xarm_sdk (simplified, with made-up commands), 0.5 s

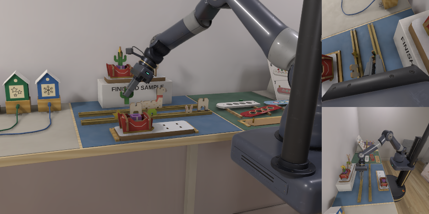R 602 358 80, 0 59 -81, 100 0 0, 6. Base. Camera -540 629 371, 90 -32 -28, -33 -94 3
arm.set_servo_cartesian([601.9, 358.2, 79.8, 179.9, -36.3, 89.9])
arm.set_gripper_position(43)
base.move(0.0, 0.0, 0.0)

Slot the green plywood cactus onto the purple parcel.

arm.set_servo_cartesian([515.6, 368.1, 122.0, 180.0, -36.2, 89.9])
arm.set_gripper_position(0)
